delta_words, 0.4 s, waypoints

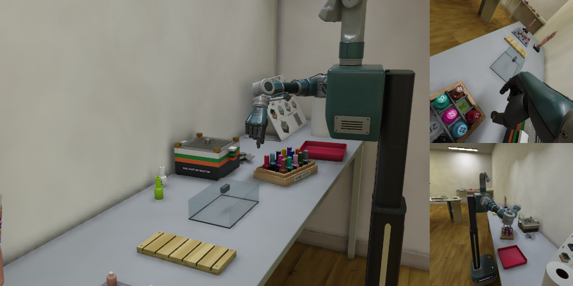R 170 443 1599, 1 100 -1, -34 -1 -94, 27, tips 15 17 124, 15 76 126, 7 44 74, -10 41 66, -21 39 60. Base. Camera 1488, 0 27 96, 100 2 0

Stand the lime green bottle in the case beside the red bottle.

R left 142 up 1 near 60 cw 13 open 1t500500500i500500500m500500500r500500499l499500500
